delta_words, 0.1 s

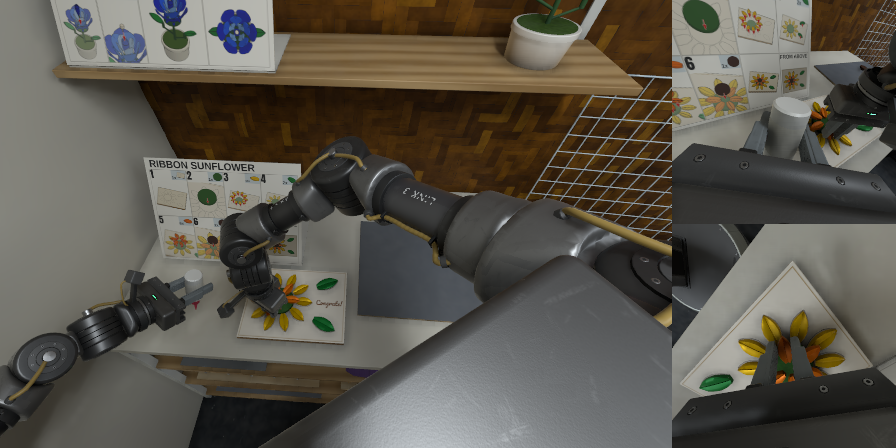R -171 737 310, 0 100 1, -83 0 56, 19. L -319 642 336, 56 42 71, 79 0 -62, 36. Base. Head -29 51. Camera 775, 0 78 63, 100 0 0

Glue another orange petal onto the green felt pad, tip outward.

R down 2 open 15 L right 0 close 9 B500500500 E501500
